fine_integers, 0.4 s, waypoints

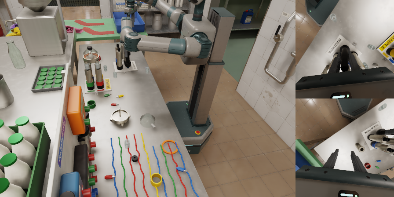R 503 -395 258, 0 0 -100, 54 84 0, 52. L 538 -113 134, 0 1 -100, 55 84 0, 29. Base. Camera 531 1359 888, -9 -77 -64, -100 9 4
50265,-39513,25801,8822,30111,-24,5171,53810,-11254,13405,-9011,-30071,-72,2879,0,0,0

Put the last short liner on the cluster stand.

50262,-39516,25798,8823,30112,-24,5171,53834,-11239,11118,-9023,-30079,-77,2278,0,-3,3
